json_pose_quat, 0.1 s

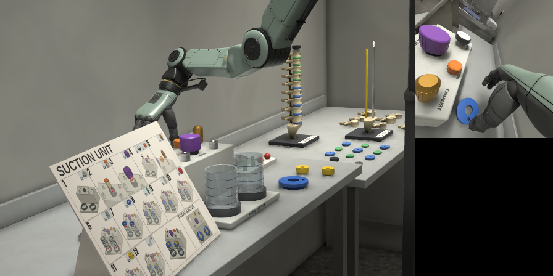R 633 -159 122, -1 1 -100, 47 88 0, 94, tips 20 0 149, 31 112 150, 8 113 150, -13 48 80. Base. Camera -186 1564 568, 35 -91 -22, -93 -35 -4
{"arm": {"position": [0.633, -0.159, 0.122], "rotation": [0.007, -0.245, -0.970, -0.001], "gripper": 0.094, "thumb": [0.020, 0.000, 0.149], "index": [0.031, 0.112, 0.150], "middle": [0.008, 0.113, 0.150], "ring": [-0.013, 0.048, 0.080]}, "base": [0.000, 0.000, 0.000]}

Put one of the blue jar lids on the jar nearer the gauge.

{"arm": {"position": [0.632, -0.165, 0.095], "rotation": [-0.002, -0.258, -0.966, -0.001], "gripper": 0.093, "index": [0.031, 0.113, 0.150], "middle": [0.008, 0.112, 0.150]}}
